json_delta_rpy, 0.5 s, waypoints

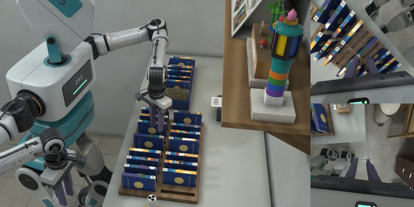R 269 -350 181, 0 0 -100, 0 -100 0, 32. L 413 121 147, -1 0 -100, -91 42 1, 32. Base. Camera 841 -971 1191, -29 73 -62, 93 36 -1

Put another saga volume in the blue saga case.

{"right": {"position": {"x": 0.0, "y": -0.4, "z": 0.7}, "rotation": {"roll": 0.1, "pitch": 0.0, "yaw": 0.0}}, "left": {"position": {"x": 29.6, "y": -140.5, "z": -14.0}, "rotation": {"roll": -0.1, "pitch": -0.4, "yaw": -40.5}}, "base": {"forward": 0.0, "left": -0.1, "turn_left": 0.0}}
